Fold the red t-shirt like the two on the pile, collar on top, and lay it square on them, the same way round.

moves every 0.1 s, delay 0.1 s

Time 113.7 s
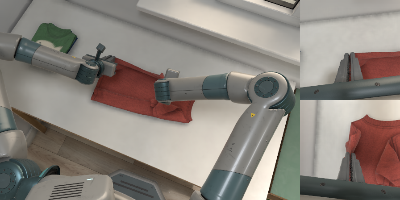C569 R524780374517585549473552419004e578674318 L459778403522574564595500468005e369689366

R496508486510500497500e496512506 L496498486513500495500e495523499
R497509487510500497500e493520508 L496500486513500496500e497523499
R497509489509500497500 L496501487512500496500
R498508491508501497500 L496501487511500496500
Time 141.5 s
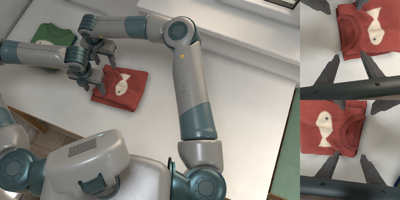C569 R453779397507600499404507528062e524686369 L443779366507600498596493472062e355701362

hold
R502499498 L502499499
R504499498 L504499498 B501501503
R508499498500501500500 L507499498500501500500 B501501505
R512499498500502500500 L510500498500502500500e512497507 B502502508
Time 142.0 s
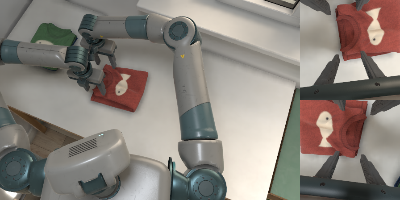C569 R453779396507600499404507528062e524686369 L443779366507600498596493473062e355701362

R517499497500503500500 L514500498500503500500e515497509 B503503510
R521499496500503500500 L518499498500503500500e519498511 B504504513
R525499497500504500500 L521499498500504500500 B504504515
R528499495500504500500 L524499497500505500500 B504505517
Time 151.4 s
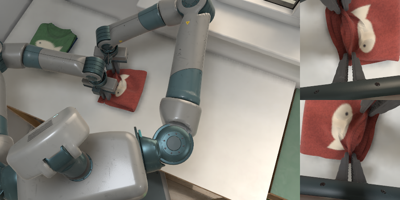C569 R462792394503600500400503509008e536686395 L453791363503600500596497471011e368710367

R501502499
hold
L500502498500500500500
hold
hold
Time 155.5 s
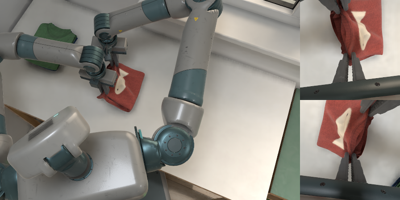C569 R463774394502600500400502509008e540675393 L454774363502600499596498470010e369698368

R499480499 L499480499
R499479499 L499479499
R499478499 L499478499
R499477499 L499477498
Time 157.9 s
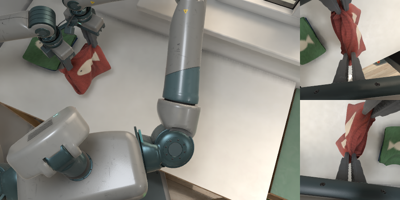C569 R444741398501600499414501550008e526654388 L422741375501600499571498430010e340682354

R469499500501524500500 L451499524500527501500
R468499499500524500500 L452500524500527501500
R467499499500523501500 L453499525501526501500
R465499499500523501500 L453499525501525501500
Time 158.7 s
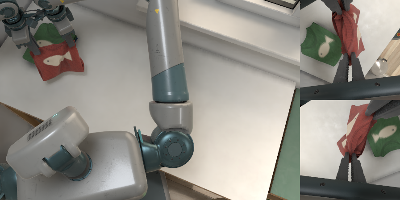C569 R424741399500600499446501584008e504652387 L393741390501600499527499404009e324688342

R466500497500521501500 L463499523501523501500
R468499497500520501500 L467499522501523501500
R470499497501519501500 L471499521501521501500
R473499497501518501500 L474499519501520501500e499500499
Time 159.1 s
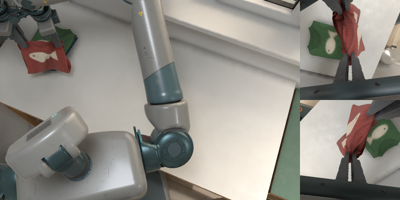C569 R412741398501600499467501594008e492652385 L380741398500600499502499400009e321690339

R475499496501516500500 L478499516501518500500e499500499
R478499496500514500500 L481499514501516500500e500499500
R480499497500512500500 L484499512500513500500
R483499498500510501500 L485499510500511501500
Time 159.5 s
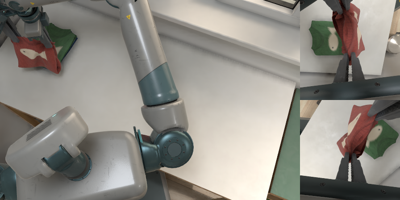C569 R402741397501600500487500599008e483652383 L371741404500600499479499402009e320689338

R485499499500508501500 L487498508500509501500
R487499499500507501500 L488498507501507501500
R488499499500505500500e482502494 L490498505501505500500
R489499500501504500500e483500493 L491498504501504500500
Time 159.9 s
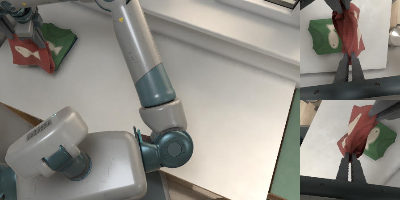C569 R397741397500600500497500600008e478653381 L366741408500600499468499405009e320689338

R491498500501503500500e485499493 L492499503500504500500
R492498499e488502495 L494499503
Re491502497 L496499502500502500500
R498499500500501500500
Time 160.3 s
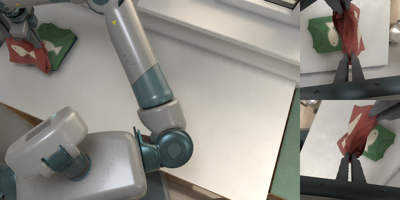C569 R393741397500600500501500600008e474652379 L363741409500600500464500407009e320689338

hold
R501499499
hold
hold
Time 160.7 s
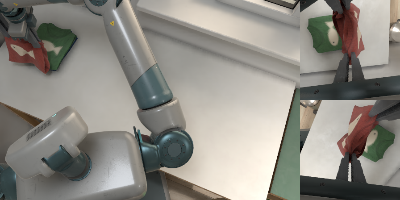C569 R392741398500600500501500600008e473652378 L362741410500600500464500407009e320689338

hold
hold
R503498499 L503498499
hold
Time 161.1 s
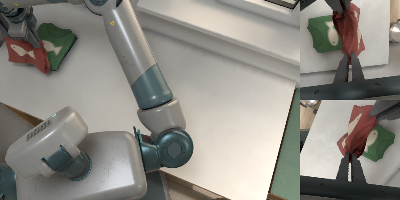C569 R392741398501600500501500600008e473652378 L362741410500600500464500407009e320689338

hold
R503499499
hold
hold
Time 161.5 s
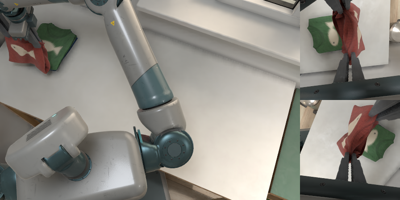C569 R393741398501600500501500600008e473651379 L362741410500600500464500407009e320689338

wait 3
R503500501 L503500502
R504502503 L505502504
R506505505500501500500 L506503507
R507507507 L507505509
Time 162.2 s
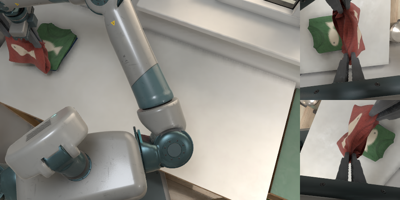C569 R393741398501600500501500600008e474652379 L363741410500600500464500407009e320690338

R507508507 L507506510
R507509507500501501500 L507508510
R506511506 L507509510
R506513506 L507510509501501500500
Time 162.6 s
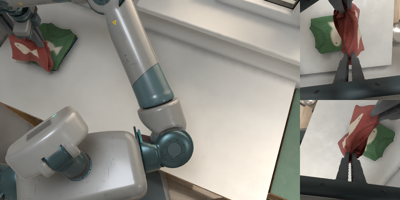C569 R395744400500600500502500600008e475653380 L365743413500600499464500407009e323690341

R505514505500501500500 L506511508
R504516503 L505513506
R503517502500501500500 L504515504
R503518502 L504518504
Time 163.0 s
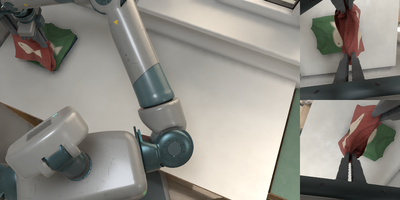C569 R396748402500600500503500600008e475656382 L366746416500600500463500407009e325692343

R503517504500501500500 L503518504
R504515506 L503518505
R505513508 L504516507
R506512510500501501500 L505514508
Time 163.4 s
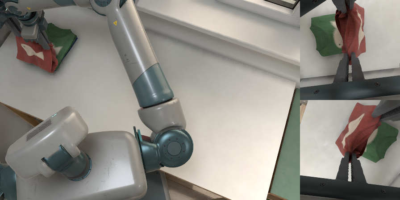C569 R397754404500600500504500600008e475659383 L367753418500600500463500407009e326696344

R506511512 L505513510500501501500
R506511512 L505511511
R505510511500501500500 L505511511
R505510510 L505510510
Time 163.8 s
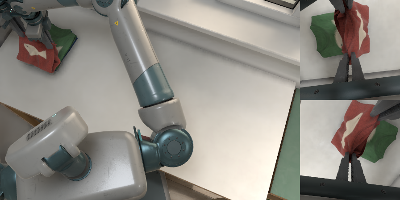C569 R398758407500600500504501600008e476662385 L368758421500600500463500407009e328698346

R505509510 L504510509
R505508509501501500500 L505509509
R504507508 L504508508
R504506506 L504506507
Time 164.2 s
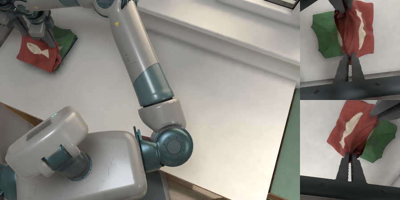C569 R399761411500600500505500600008e476665386 L369761424500600500463500407009e331700349

R503504504
hold
hold
hold
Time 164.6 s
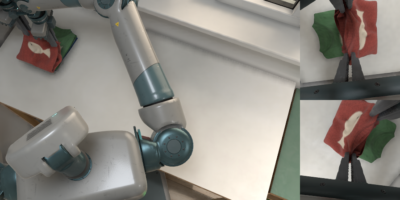C569 R400763413500600500505500600008e476666386 L370763426500600500463500407009e333701350

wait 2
R504498502500501500500e497504501 L504499501e505497504
R506497504 L507498503
R509496507 L509497506
R510497508500501500500 L510497507
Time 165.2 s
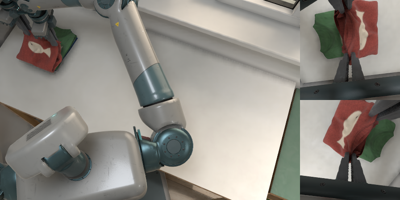C569 R401763414500600500506500600008e476666386 L371763427500600500462500407009e333700350

R511498509500502500500 L509498508
R510499510 L509499509
R508500511500502500500 L507502509
R507502511 L506505509
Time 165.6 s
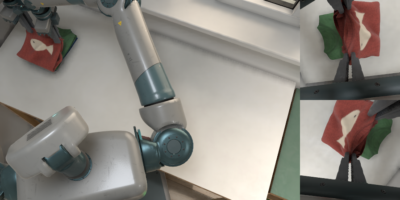C569 R403763417500600500507500600008e479666387 L373763430500600500463500407009e337699353

R506507511500502500500 L505509509
R505511511500502500500 L504513509
R505515510500502500500 L504515509
R504517510500502500500 L503516509501500500500
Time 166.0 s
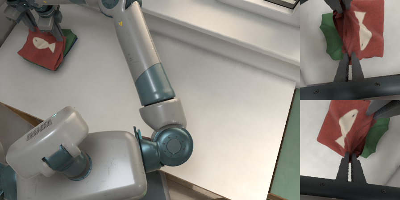C569 R405765421500600500509500600008e479669388 L375766433500600500463500407009e340701355

R503517509500502500500 L503516509
R503516509 L502515508
R502516508501502501500 L501515507
R502515508501502501500 L501514507
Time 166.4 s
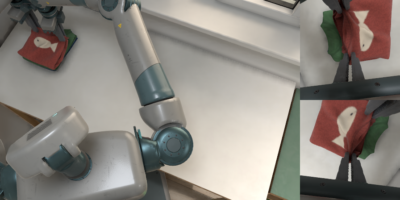C569 R406771424500600499511501599008e478673389 L375771436500600500463500407009e343704357

R501514507 L501514505
R502514505500502500500 L502513504
R502514503 L502513502
R502513502500502500500 L501512502
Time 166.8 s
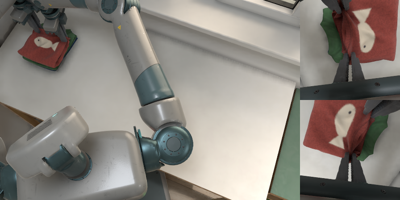C569 R406775426500600500512500599008e477677390 L375776438500600500463500407009e345706358

R502512501 L501511501
R501510500 L501510500
R501507500 L501507500
hold
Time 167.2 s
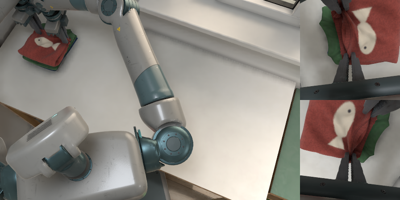C569 R406779427500600500514500599008e477680390 L375779438500600500463500407009e346708358

hold
hold
hold
R501500499e502512503
Re506520506
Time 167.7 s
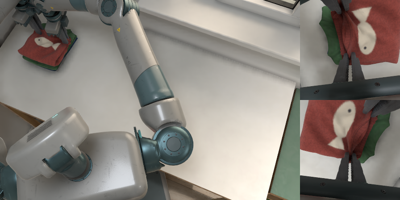C569 R406780427500600500514500599008e477681390 L375779439500600500463500407009e347709358

Re511526507
Re511530507
Re510533506 Le503501501
Re509536506
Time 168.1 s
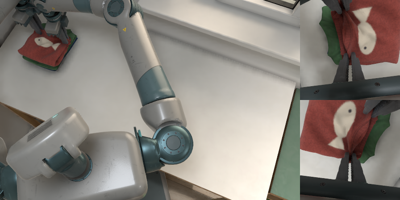C569 R406780427499600500514500599008e480687392 L376779439500600500463500407009e347709358

Re507535504 Le503498501
R502501500e505535502 Le503500502
Re505535501
R501500499501501499500e502537499 L500503499501501500500
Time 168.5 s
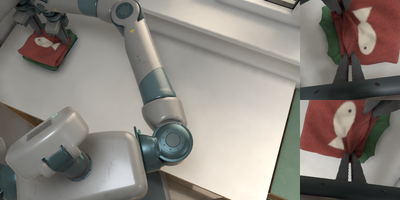C569 R406780427499600500514501599008e483696394 L376779439500600500463500407009e347707358

R501498499503500498500e499536498 L500501499504501499500
R501496500506500497500e497540496 L500498499506501498500
R501493500509500496500e495553491 L500496498509500497500
R502490501511500496500e492553489 L500493498511500496500
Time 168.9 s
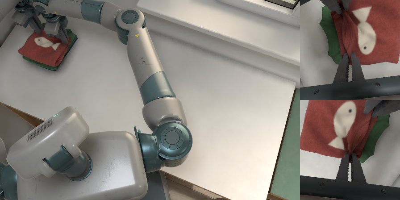C569 R406779427501600503513497599008e484707393 L375779439501600504462504408009e344707357

R503489501513500495500e489549487 L500492498513500495500e472508480
R503488502515500495500e487539487 L500490498514500495500
R502488501516500494500e486532487 L500489497515500494500
R502487500517500494500e486526488 L500488497516500494500
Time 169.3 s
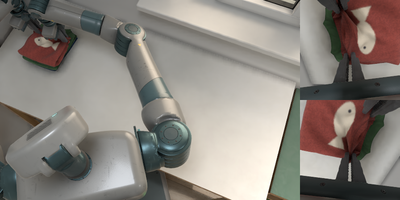C569 R406776427506599516512483598008e482722390 L375777438506598517463518409009e335708351

R502488500518500493500e486522488 L501489498517500494500
R502489500518500493500e487518489 L501489498517500494500
R502491500517500494500e489517490 L501491498516501494500
R502492500515499494500e490513492 L501492498515501494500
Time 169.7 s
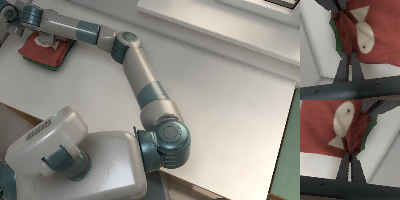C569 R406773427512593534510465593008e479730387 L375774438511593535464536414008e325711342

R501494499513499495500e492511493 L501493498514500495500
R501495500512499495500e493508494 L501495498512500496500
R501496499509500497500e495506495 L501497498509500497500
hold
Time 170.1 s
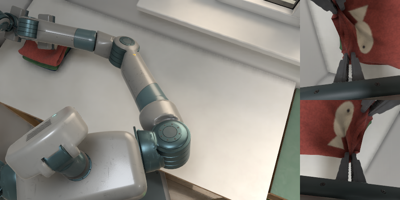C569 R406771427516587546507453588007e476734385 L375772437516587547466549420008e318714334

hold
hold
hold
R503497502500500500527 L502496503500500500526
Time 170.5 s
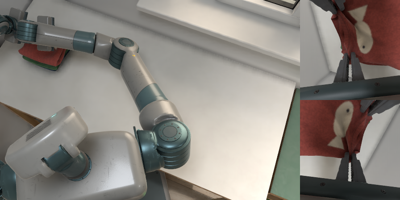C569 R406771427518585550507449585007e476735384 L375772437517585550467553422008e316715332

R504495505500500500540 L503494506500500500540
R504490508500500500534 L504489508500500500528
R504487508500499500513e501487506 L504487507499500500512
R502485503497499501500e501486506 L502485503497499501500
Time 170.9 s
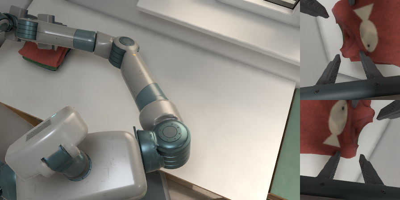C569 R407769429518585550506449586061e476734384 L375770439518585550467553422060e317715333

R501485498494498501506e502487505 L501485498494499502506
R500484494491497502500e503484506 L500483494491499503500
R500483491488495503507e505480508 L498482492488498504507
R501482489486495504500e506478509 L497481490486498504500
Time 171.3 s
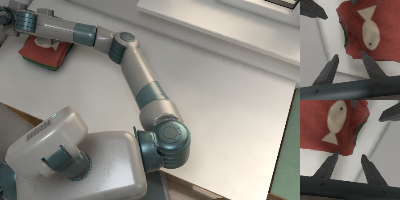C569 R406765429516588545505454589074e477730386 L375766439515588545467547418073e319711336

R501480486485495504507e503481507 L496480489485498505508
R502479484484495504500 L495479488485497505500
R502478483484494504506 L494478488484497505506
R503479482485494504500e505484506 L494477488485497505500
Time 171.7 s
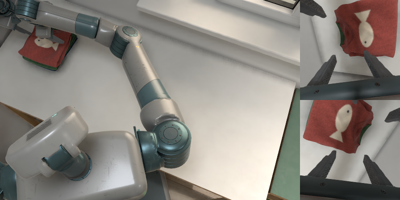C569 R406760426510594532502467594081e479724389 L374761436511594532467534412081e323704341

R504481482486495504506e506482507 L494478488485498505505
R505481483486495503500e508480507 L493479488486498504500
R505482483487495503505e507483506 L493480489487498504505
R504483483488496503500e506484505 L493482490488498504500
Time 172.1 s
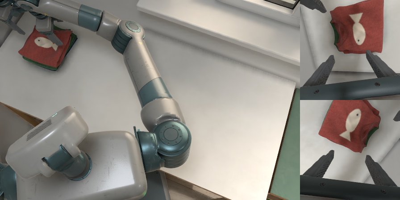C569 R407753420505599516496485599098e481719391 L371754433505599515469516406097e329698347

R504485483489496503503e506488504 L494484490489498504503
R505487485490497503500e506489504 L495486491490498503500
R505489487492497502500e505491503 L495487492492499503500
R504492491494498501500
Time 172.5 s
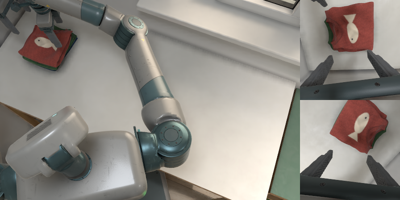C569 R408749415501600504492496600101e483715392 L369749430501600503470503405100e333693350

hold
L500497498
hold
hold
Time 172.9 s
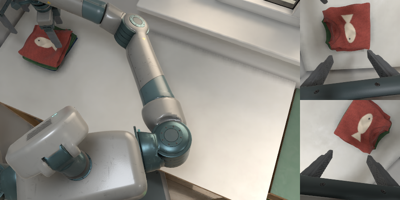C569 R409748414501600500491500600101e484713393 L368747429500600500470500405100e335691351

hold
R500503504500501501493e502496501 L504503503500500500494
R500507510500501501485e503489503 L507508506500500500485
R499512516500502500500e503485503 L510513510500501500500
R499516519500502500489e503486502 L513517512500501500489
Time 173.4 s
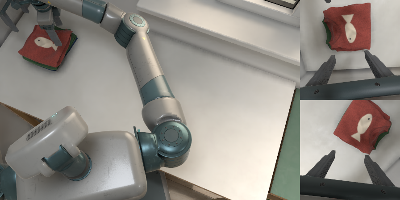C569 R409748414500600500491500600086e485712393 L368748430500600500470500404085e336692352

R499519521501503501500e501486503 L513520514500501500500
R498521521501503501488e500490501 L513522514500502500489
R499524521501503501500e497496500 L513525513
R499526519500503501489 L512526512501502501488
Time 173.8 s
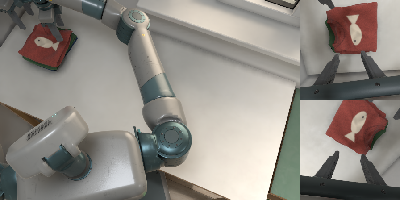C569 R408755421501600500494500600063e486707394 L372755434500600499469499405063e341695355

R499527517500503501500 L511528511501502501500
R499528515501503501489 L510529510501502501490
R499528512501503500500 L509528508500502500500
R499528510501503501500 L507528506500502500497
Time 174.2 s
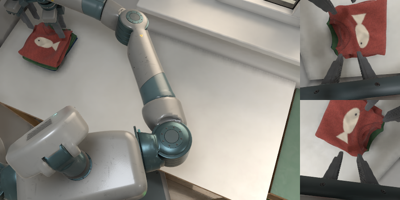C569 R407763427500600500497500600041e484709393 L375763438500600500467500406041e346699358

R499527507 L505527504
R500526505500503501500 L504525502
R501523502 L503523501501501500500
R501519501500502500497 L502519500
